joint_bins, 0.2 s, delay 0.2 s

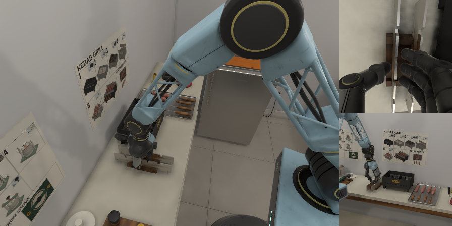R joints -22 38 -16 115 7 23 80, 675 69 912, 11 -10 -99, 23 -97 12, 16, tips 0 -21 176, 30 18 178, 0 18 178, -30 18 178. Torso joints 555. Base. Camera 350 505 1658, 31 -68 -66, -89 -45 4

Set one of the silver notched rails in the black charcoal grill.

128 128 128 128 128 128 128 11 128 132 128 128 124 128 128 124 128 128 125 128 128 128 128 128
